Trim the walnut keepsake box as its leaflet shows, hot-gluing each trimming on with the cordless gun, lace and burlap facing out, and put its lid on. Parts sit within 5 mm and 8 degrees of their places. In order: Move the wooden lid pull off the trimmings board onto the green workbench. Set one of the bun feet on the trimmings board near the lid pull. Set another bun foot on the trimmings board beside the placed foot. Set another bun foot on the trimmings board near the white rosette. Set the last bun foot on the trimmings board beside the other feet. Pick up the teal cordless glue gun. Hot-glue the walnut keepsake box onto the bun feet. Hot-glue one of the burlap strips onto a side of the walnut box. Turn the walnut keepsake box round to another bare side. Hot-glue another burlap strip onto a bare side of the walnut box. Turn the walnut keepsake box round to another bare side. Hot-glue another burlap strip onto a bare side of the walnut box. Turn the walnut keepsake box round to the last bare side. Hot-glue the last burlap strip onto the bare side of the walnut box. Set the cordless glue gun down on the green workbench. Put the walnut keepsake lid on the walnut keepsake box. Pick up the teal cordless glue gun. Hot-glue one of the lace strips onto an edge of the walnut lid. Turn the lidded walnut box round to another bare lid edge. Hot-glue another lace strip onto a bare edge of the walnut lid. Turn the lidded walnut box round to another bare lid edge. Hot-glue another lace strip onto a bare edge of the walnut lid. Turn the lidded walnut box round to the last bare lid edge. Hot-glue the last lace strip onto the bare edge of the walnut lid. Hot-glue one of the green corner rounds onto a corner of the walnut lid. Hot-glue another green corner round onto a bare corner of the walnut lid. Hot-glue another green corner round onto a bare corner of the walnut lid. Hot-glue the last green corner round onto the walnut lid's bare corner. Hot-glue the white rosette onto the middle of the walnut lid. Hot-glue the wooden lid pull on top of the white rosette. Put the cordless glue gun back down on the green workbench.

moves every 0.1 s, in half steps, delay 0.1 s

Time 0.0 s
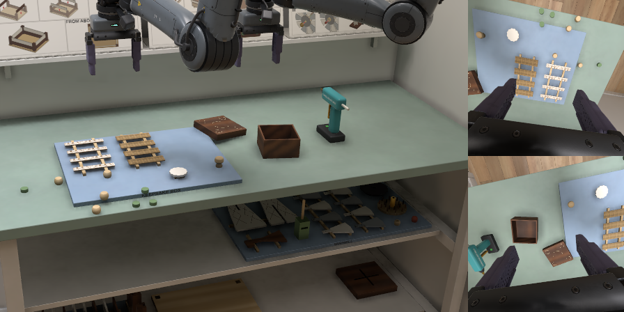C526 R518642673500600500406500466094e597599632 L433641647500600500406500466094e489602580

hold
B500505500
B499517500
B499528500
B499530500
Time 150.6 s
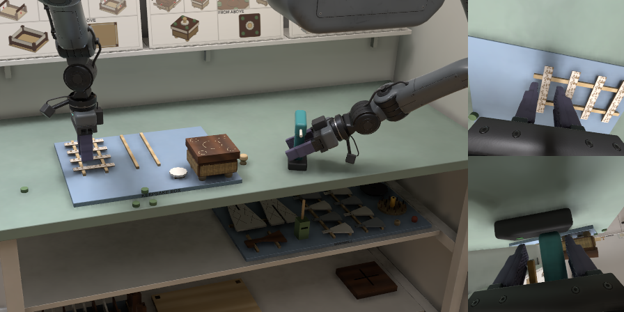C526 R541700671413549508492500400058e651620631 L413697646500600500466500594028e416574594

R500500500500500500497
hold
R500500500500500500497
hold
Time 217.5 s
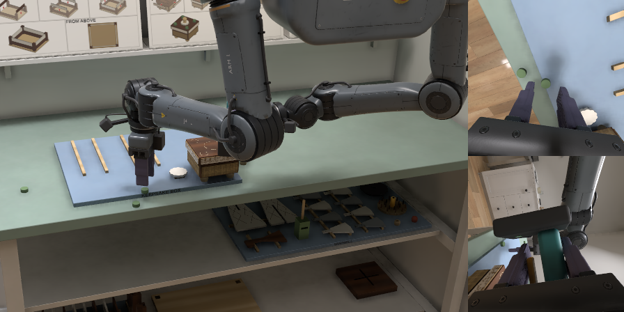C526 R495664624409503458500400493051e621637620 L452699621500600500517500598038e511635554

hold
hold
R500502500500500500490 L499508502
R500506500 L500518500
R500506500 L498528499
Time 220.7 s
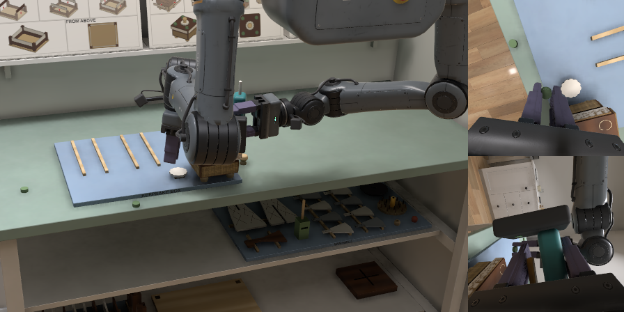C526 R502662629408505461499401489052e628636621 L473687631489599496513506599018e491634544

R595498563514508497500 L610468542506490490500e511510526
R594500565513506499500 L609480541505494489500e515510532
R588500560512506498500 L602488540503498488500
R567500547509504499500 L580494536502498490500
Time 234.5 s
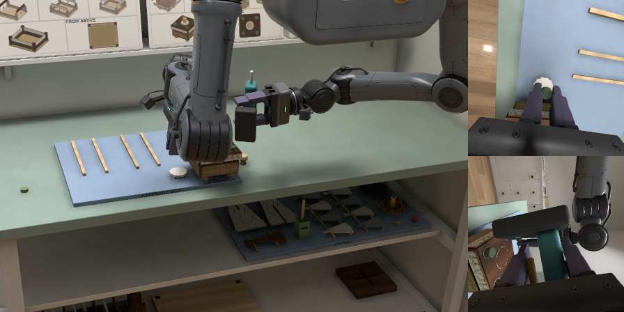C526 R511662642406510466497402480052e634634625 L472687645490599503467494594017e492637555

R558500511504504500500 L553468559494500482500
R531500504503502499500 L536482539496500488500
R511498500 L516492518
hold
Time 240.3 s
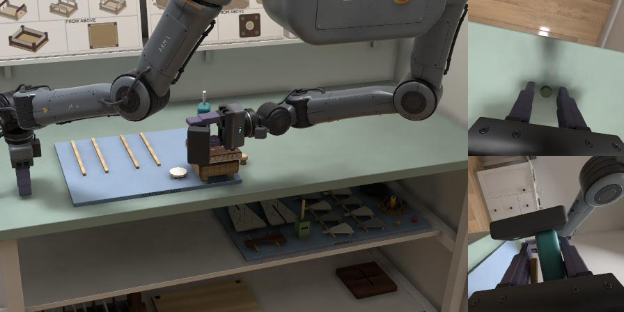C526 R478666617409503459499400495047e606638619 L380710623500600500466500594038e455628583

R497500501500500500490
R500498500 L500500500500500500462
hold
hold
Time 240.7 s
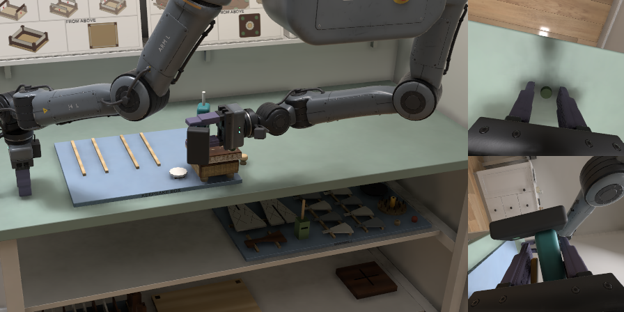C526 R478666617409503459499400495046e606638619 L379710623500600500465500594038e455628583

hold
hold
hold
hold
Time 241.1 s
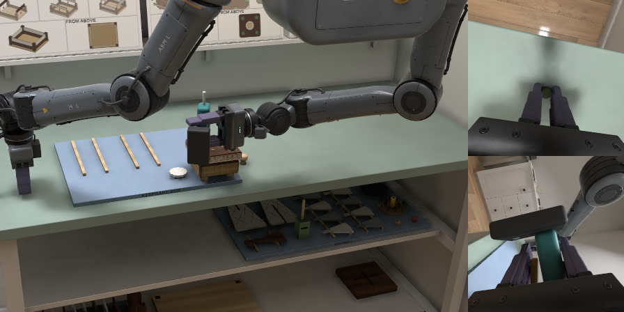C526 R478666617409503459499400495046e606638619 L380710623500600500465500594017e455628583

hold
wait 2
R500500500500500500509 L500492500500500500509
L502482501
L517474505499500502500
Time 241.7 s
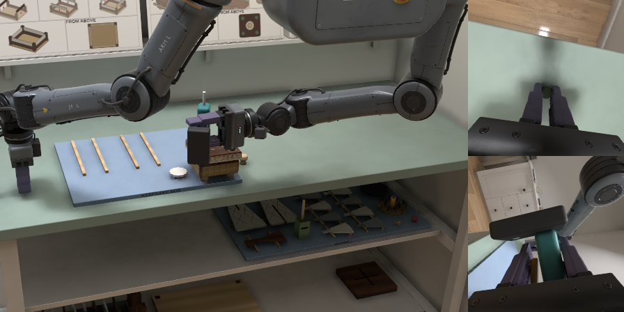C526 R478666617409503459499400495046e606638619 L380708623500600500465500594016e456629583

L539472510498500506500
L571478517497500507500
R500500500500500500509 L596484520496500509500
R500498500 L607488523496500509500
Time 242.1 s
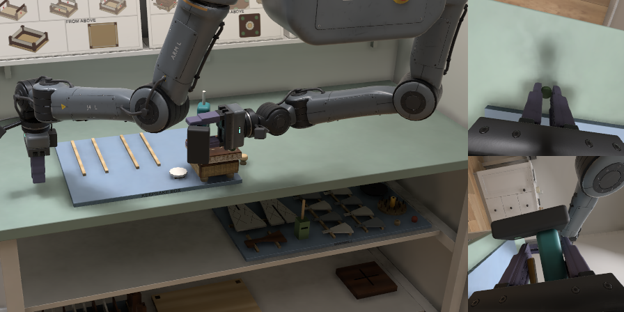C526 R478666617409502459499400495051e606638619 L394702627494600498465500594017e470635578

R502494501500502500509 L612486523498500510500
R505488504 L613484521
R515482506503500499500 L614482517498498504500
R540484523505502498500 L614480517
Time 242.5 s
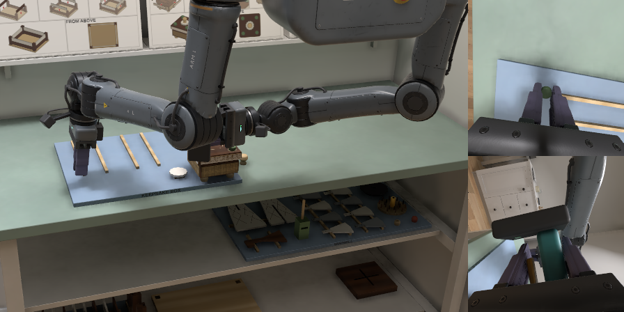C526 R479664618409503459499400494052e608638618 L418698631488599496465499594017e485638566

R565486542507504499500 L615478515500500500500
R585494555509504499500 L616476514
R594498561511506500500 L613474515502502496500
R598500562511506500500 L612474512502502494500
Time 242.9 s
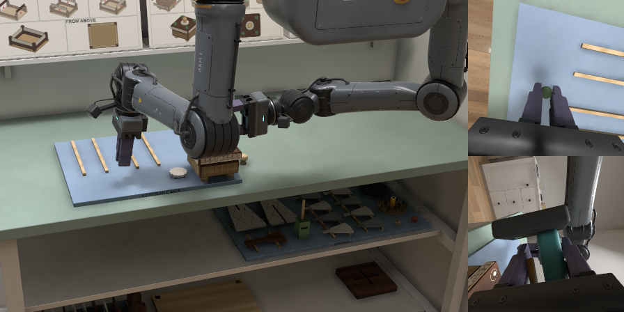C526 R497662629407507463498401487052e624637620 L444693635488599497465499594017e492637557

R598500562512506498500 L615474509502500494500
R588500558512506498500 L614472506501500492500e515492469
R575500549509504499500 L612470506502500490500e516494476
R550500532504502500500 L608470506502500490500e521496485
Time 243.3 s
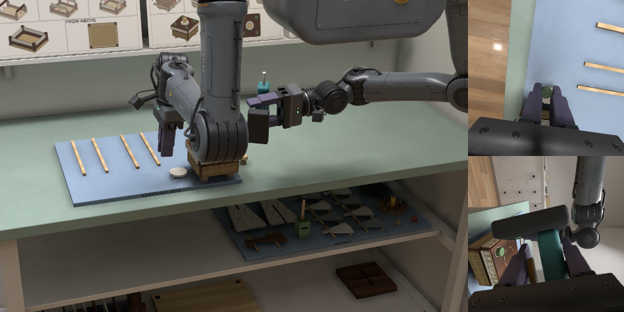C526 R516662642406511468496402480052e639632623 L469687636494600499465499594017e496636550

R525500517502502501500 L600472505502502490500e524496490
L575478503501502492500e519496495
R499500502 L545488501500500494500e512498496
L519494501
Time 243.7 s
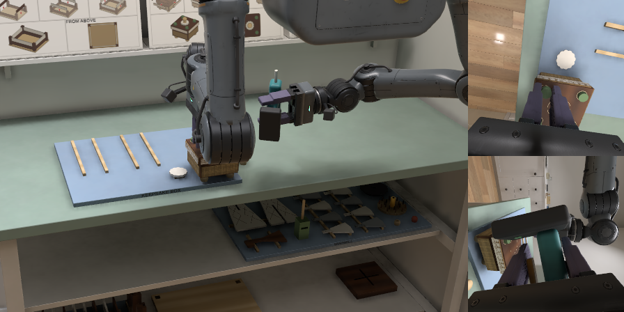C526 R519662644406511469496402479052e642631623 L486682637499600500466500594017e499635548

L506498500
hold
hold
L497506501500500500490
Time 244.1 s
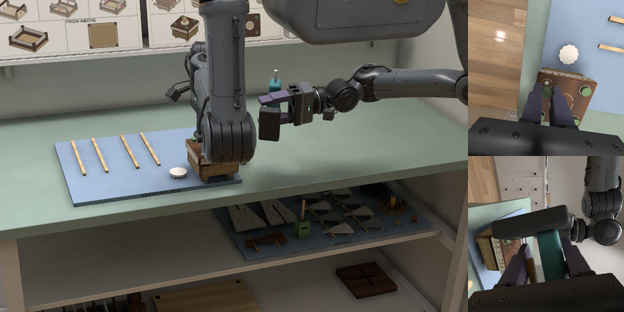C526 R519662644406511469496402479052e642631623 L487681637500600500466500594017e500635548

L497514501
L498522499
L498526499
L498522499
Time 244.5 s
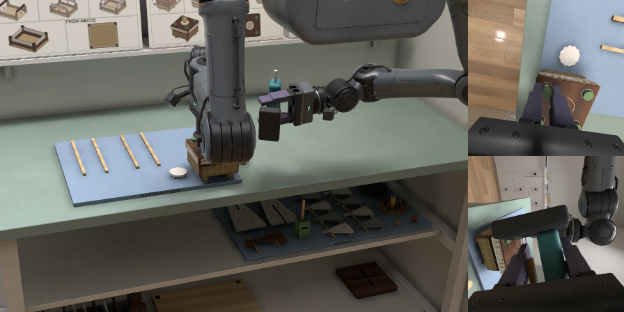C526 R519662644406511469496402479052e642631623 L487686637500600500466500594016e499635548

L497514501
hold
L500502500500500500513
hold
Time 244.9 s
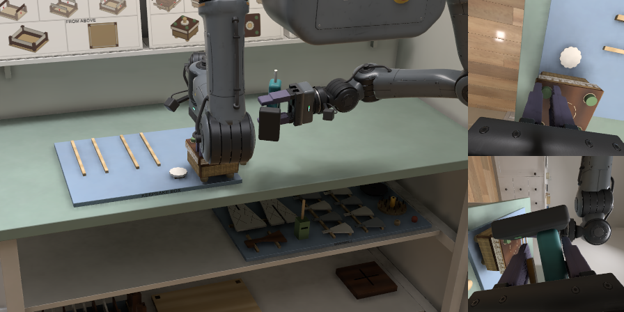C526 R519662644406511469496402479052e642631623 L486688637500600500466500594016e499635548

hold
hold
hold
hold
R485500494498498499507 L500492500
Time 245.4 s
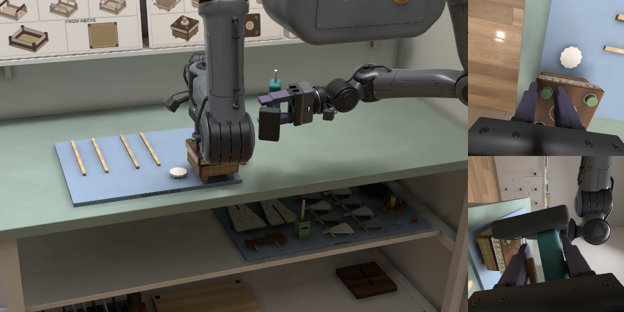C526 R519662644406511469496402479052e642631623 L486688637500600500466500594029e499635548

R465500485496498500500 L497482501
R435502473493496501500 L481476505
R411504463488494502500 L459478509500500500531
R396504459487494501500 L430494516
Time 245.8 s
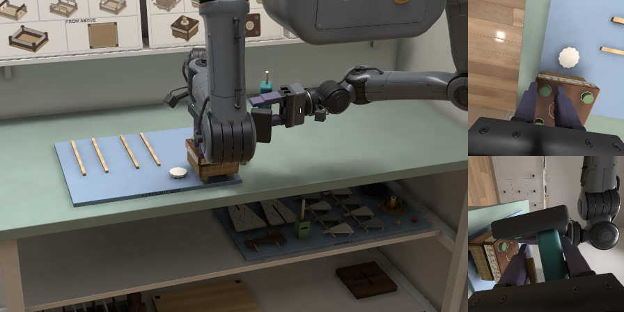C526 R509663640407509466497401483051e631635624 L484684638500600500466500594029e501635550

R394504458487494501500 L407510520
R405504463488494502500 L403516520
R422502470490494502500 L414516518
R454502481494496500500 L443512513
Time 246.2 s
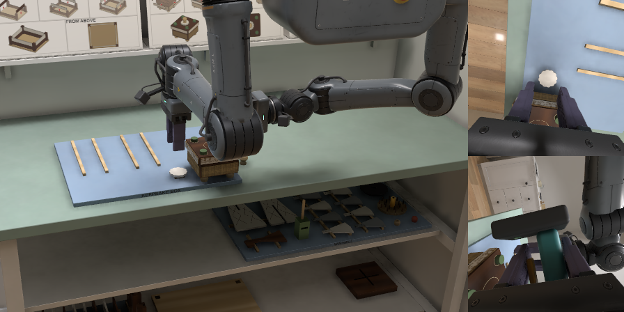C526 R487664631408504460499400493051e612638625 L464686642500600500466500594053e502637561

R480500492496498498500 L471508507
R497500497 L490504502
hold
hold
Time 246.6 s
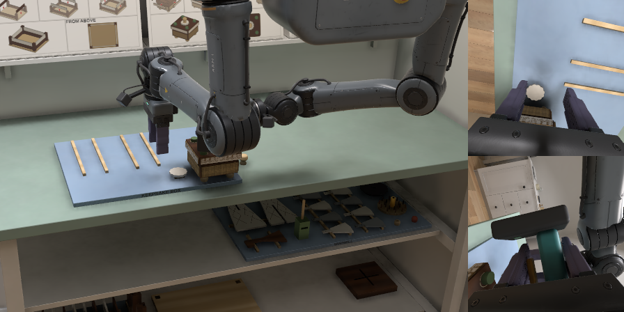C526 R483664629409503459499400495051e609638625 L458687643500600500466500594060e501638564

hold
R499502502500500500490
R499506502
R500506500497502501500
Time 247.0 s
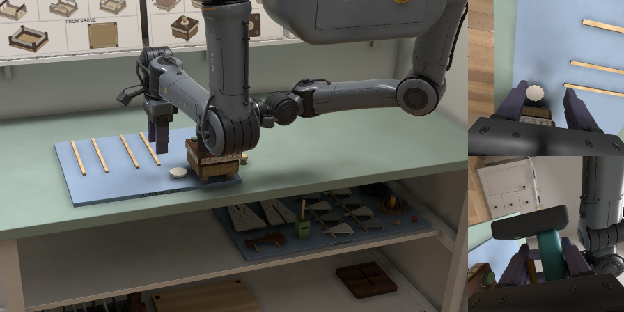C526 R483665629409503459499400495051e609637626 L458687643500600500466500594060e501638564

R500506500
R500504500500500500490
R499500502500500500490
R499498502500500500490
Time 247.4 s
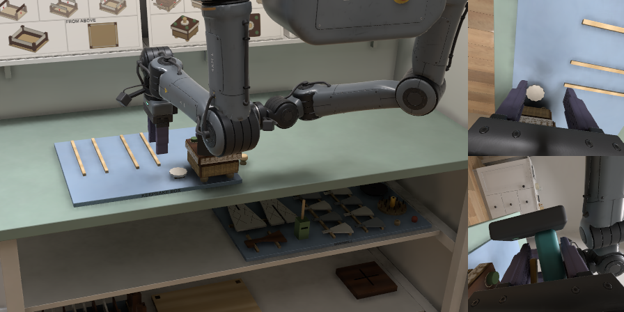C526 R483666629409502460499400496047e609637625 L458687643500600500466500594060e501638564

R500500500500500500490
R500500500500500500490
hold
R500498500500500500509
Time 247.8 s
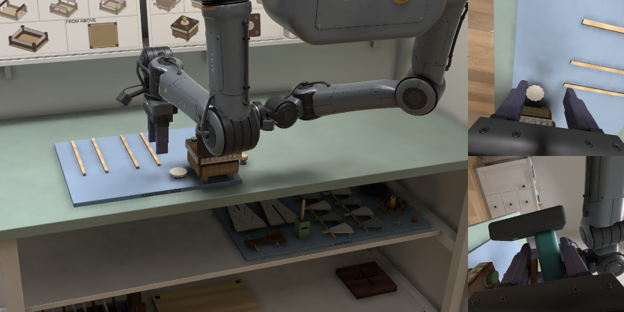C526 R483666629408502460499400496046e609637625 L458687643500600500466500594060e501638564

hold
hold
hold
R500500500500500500509
hold
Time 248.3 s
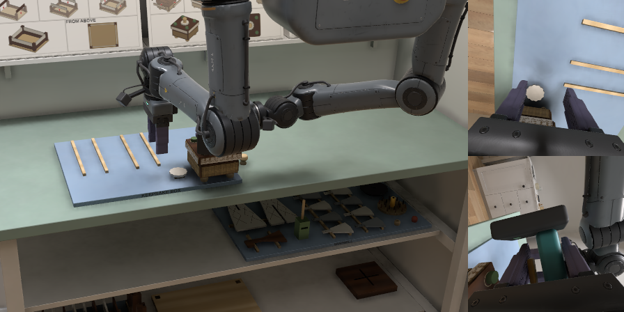C526 R483666629408502460499400496051e609637625 L458687643500600500466500594060e501638564

R500498500500500500509
hold
R500496500 L502502501
R506488500 L511512500499502502500
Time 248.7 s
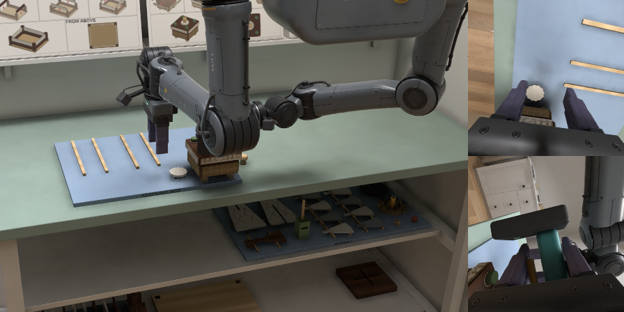C526 R483665629408502460499400496052e609638625 L458688643500600500466500594060e501638564

R517482505502502501500 L523524501497502503500
R543484516504502500500 L544538499
R571488527509504499500 L557546498501500498500
R595494537512506498500 L550536499503500497500
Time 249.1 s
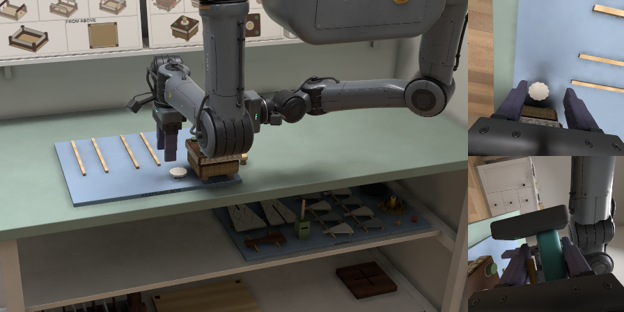C526 R492662633408504462499400492052e618637624 L467695643499600499466501594060e499637559

R604498541514508497500 L530520500
R602498542513508499500 L511506500503498499500
R592498538513506501500
R566500528509504499500
